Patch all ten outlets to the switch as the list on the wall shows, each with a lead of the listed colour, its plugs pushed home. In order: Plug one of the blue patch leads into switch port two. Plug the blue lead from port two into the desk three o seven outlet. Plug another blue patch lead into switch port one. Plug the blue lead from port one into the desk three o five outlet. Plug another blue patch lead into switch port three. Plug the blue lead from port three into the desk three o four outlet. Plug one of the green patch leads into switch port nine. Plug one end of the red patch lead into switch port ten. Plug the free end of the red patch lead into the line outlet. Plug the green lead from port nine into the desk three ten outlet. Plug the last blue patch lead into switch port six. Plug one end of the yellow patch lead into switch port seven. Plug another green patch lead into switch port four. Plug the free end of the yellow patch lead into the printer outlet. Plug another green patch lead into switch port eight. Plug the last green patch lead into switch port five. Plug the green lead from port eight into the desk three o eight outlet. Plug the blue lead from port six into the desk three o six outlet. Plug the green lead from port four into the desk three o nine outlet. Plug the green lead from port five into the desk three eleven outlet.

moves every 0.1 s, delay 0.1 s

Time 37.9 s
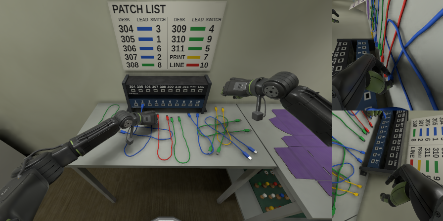C542 R574586371532571563411500545015t515525625i515567626m506543574r490540566l478539560e621573273 L473636376494571571400500492001t515466624i516443625m506456569r491460561l479460555e404597285 E500542

Lm500500497r500500497l500500498
hold
Lm500500497r500499497l500499498
hold
L500500499
Lm500499498r499499499l500499499
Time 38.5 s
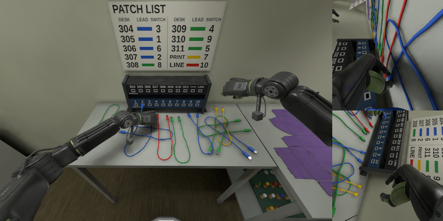C542 R574586371532571563411500545015t515525625i515567626m506543574r490540566l478539560e621573273 L474636376495571571400500493002t515466624i516443625m507456565r491459557l479459552e404597285 E500542

hold
L499499499
L499496498r500498499
L499480492
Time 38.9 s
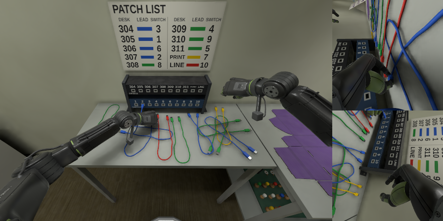C542 R574586371532571563411500545015t515525625i515567626m506543574r490540566l478539560e621573273 L474636376495571571400500493002t515466624i516443625m507455563r490459557l478459551e404597285 E500542

L499463486
L499454484
L500454485499501500500
L502454491
